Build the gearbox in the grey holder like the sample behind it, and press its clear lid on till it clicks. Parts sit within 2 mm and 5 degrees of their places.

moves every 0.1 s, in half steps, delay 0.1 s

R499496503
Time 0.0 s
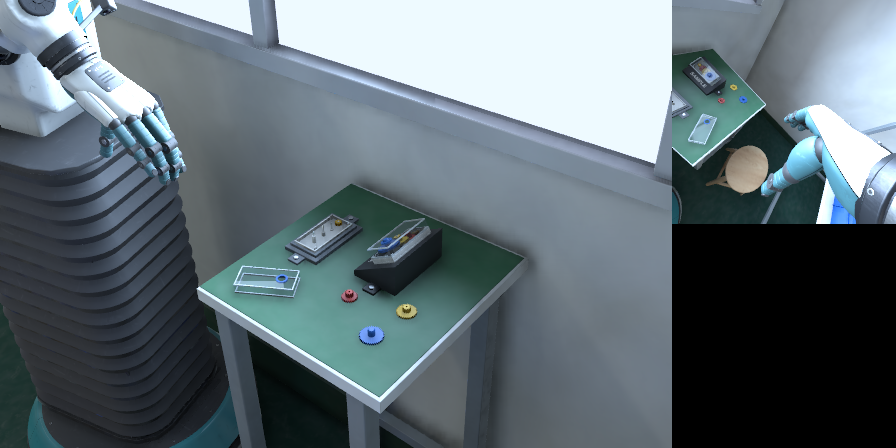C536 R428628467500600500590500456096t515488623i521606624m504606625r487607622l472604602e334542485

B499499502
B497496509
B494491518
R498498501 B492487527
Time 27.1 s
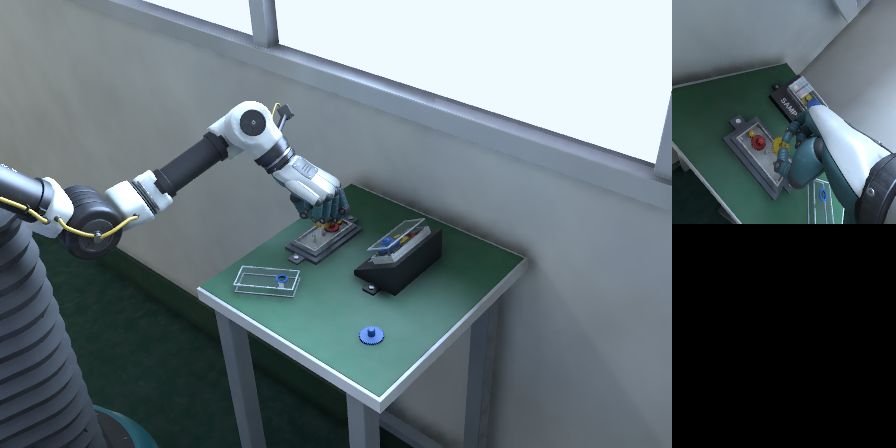C536 R483700526505600497594494465001t517535606i519556608m507545562r490542556l478542551e388676500

R496498502502500499500
hold
hold
R498496501
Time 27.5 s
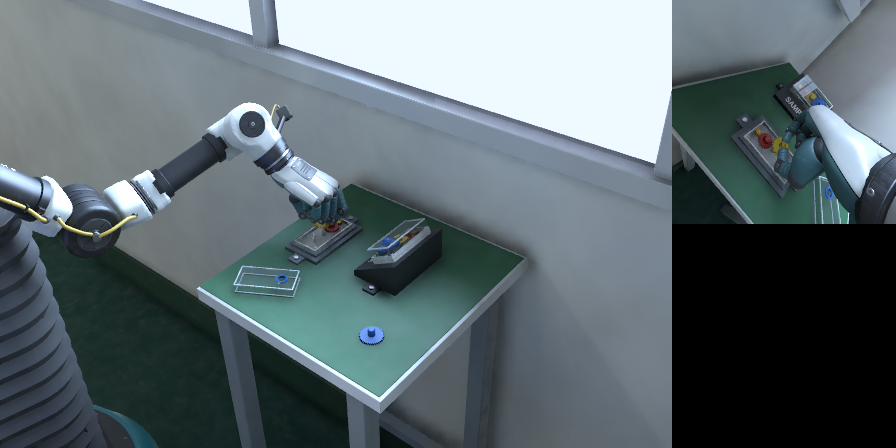C536 R482702527506600498594494465001t517535606i519556608m507545562r490542556l478542551e387676501

R498498501
R498500501
R498504501
R498508501
R498508501
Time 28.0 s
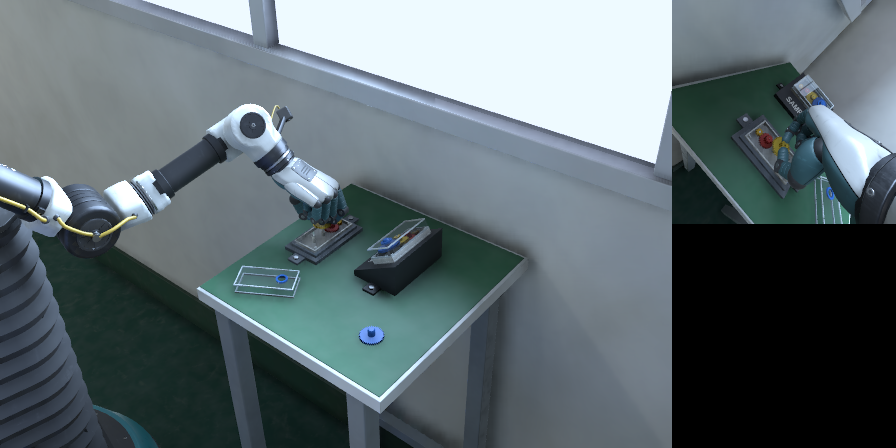C536 R482702527506600498594494465001t517535606i519556608m507545562r490542556l478542551e387676500

R497508499
R497506499
R496506502
R498506501
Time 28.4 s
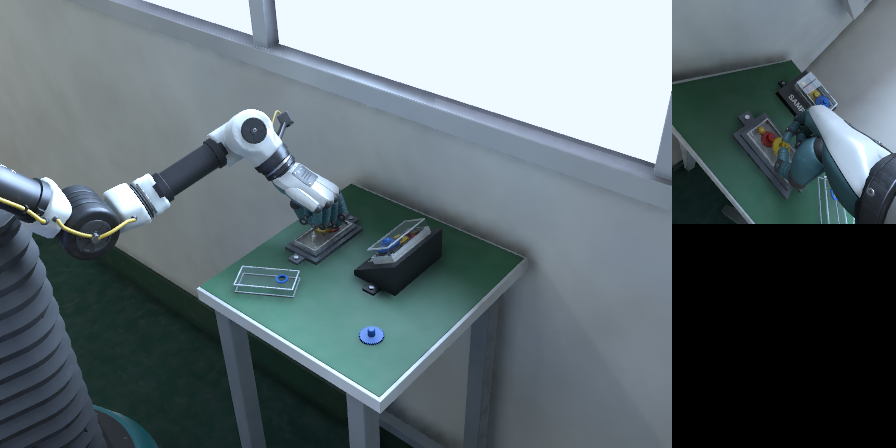C536 R482705527506600498594494465001t517535606i519556608m507545562r490542556l478542551e387676500

R498506501
hold
hold
hold
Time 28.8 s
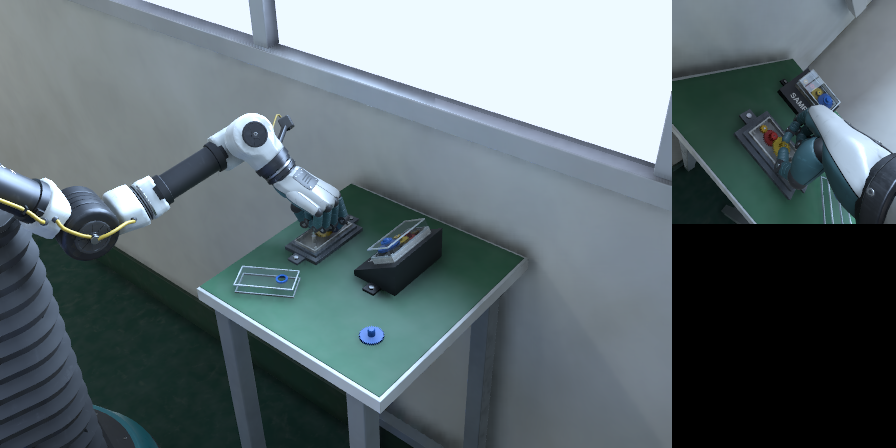C536 R482707527506600498594494465001t517535606i519556608m507545562r490542556l478542551e387676500

R496494500t501503499i501497498
Rt500499500i500499500
R498494501t500498500i500502500
R498494501t500495501i499504500
Rt500494501i499508499m500499503r500499502l500499501
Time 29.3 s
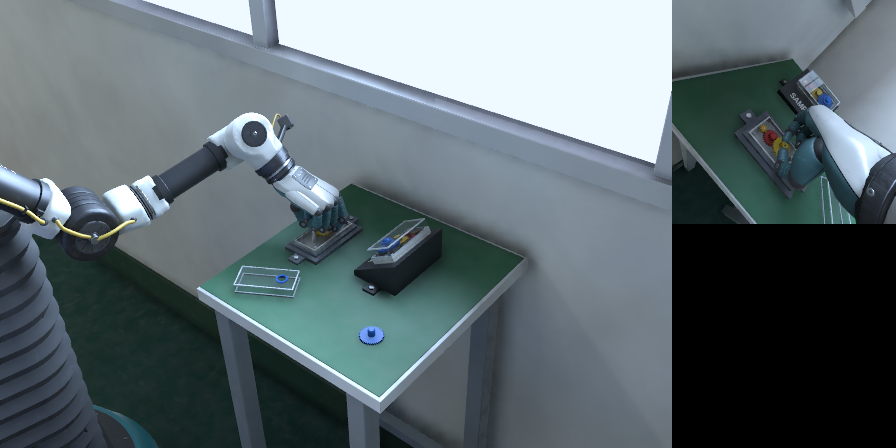C536 R482706527506600498594494465003t517534606i519557608m507545562r490542556l478542551e387677500

Rt500496500m500498507r500497503l501497503
Rt500500499i499504500m500499508r500498506l500499504
Rm500499507r500499504l501499503
R497492499t500501500m500500505r500500503l501500506
